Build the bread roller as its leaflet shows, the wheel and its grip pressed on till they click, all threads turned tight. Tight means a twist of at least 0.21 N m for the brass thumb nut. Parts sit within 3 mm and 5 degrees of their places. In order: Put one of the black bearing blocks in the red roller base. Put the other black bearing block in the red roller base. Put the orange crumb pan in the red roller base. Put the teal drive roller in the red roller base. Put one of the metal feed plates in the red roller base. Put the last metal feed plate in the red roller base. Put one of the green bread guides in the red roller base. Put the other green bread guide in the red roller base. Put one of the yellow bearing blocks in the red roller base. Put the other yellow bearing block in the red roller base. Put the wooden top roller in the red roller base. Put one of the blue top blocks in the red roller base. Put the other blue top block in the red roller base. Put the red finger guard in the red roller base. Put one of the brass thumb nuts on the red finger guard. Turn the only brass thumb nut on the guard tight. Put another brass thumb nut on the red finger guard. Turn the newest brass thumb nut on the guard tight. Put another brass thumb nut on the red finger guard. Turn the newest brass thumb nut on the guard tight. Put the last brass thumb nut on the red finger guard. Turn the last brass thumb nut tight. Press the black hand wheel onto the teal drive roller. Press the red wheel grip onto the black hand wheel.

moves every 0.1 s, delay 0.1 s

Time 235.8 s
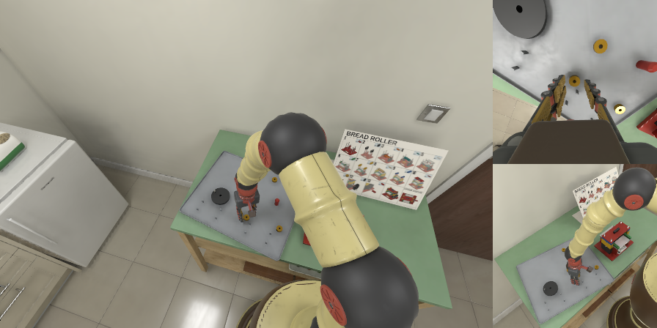C552 R497731362500600500596500527041e515569314

R500512500500502500500
R501509500
R501505499
hold
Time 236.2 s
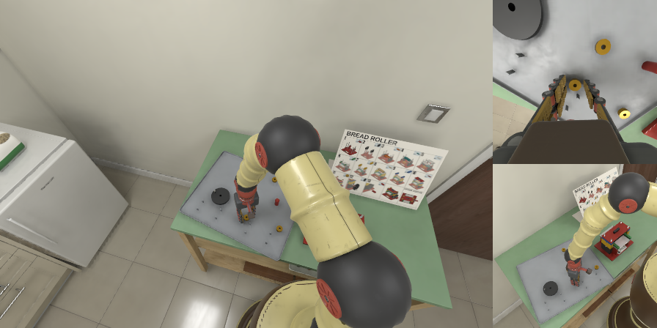C552 R497735362500600500597500525032e515573316

hold
R501498498
hold
hold
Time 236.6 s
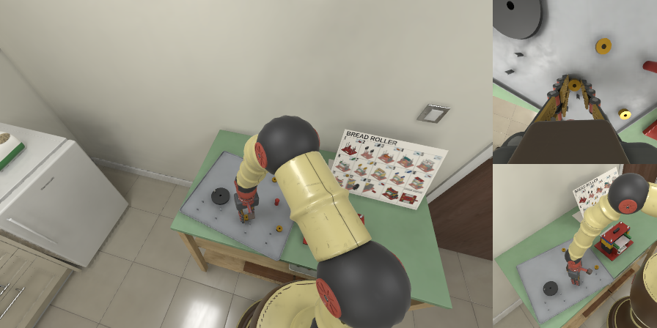C552 R497735362500600500597500525025e514573317

hold
R501490499
R502480499
R503468499501498501500
